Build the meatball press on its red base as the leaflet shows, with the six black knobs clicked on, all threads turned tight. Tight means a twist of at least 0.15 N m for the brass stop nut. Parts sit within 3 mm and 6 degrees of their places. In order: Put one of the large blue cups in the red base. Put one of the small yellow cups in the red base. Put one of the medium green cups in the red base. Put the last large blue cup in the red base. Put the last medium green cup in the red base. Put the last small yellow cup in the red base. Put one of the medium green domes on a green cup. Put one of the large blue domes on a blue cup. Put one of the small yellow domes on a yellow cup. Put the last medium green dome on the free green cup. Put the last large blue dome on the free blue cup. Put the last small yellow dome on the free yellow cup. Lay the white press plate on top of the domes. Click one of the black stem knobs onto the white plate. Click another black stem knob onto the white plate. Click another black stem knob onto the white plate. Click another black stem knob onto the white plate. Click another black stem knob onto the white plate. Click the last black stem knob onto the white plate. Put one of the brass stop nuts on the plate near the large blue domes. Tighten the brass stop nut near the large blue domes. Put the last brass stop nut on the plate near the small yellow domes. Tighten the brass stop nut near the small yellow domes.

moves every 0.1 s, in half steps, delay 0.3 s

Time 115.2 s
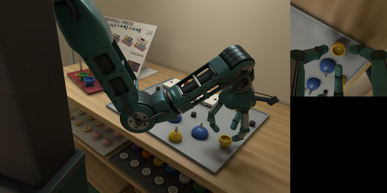C528 R570601386500600500428500431049t500467653i529517652m471517652e502578372

R499534502
R499520502
hold
R500500500
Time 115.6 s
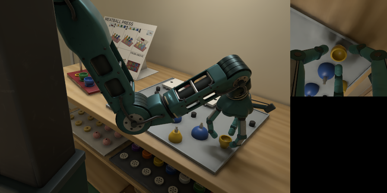C528 R570609387500600500428500431049t500467653i529517652m471517652e498579372

Rt500503500i498499500m502499500
Rt500506500i496498500m504498500
Rm504498500
Rt500506500i496498500m504498500
Rt500505500i496498500m504498500
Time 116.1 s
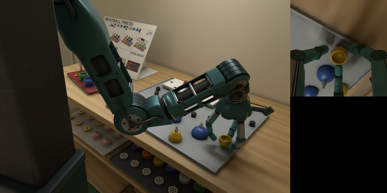C528 R570610387500600500428500431047t500469653i528516652m472516652e498580372

Rt500505500i496498500m504498500
Ri496498500m504498500
Rt500504498i496498498m504498498
Rt500508496i490494495m510494495
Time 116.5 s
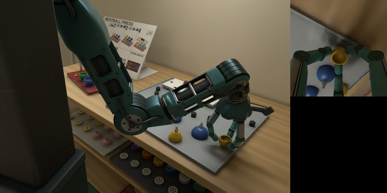C528 R570610387500600500428500431036t500476653i524514652m477514653e498580372

Rt500513494i484491492m516491492
Rt500513494i484491492m516491492
hold
hold
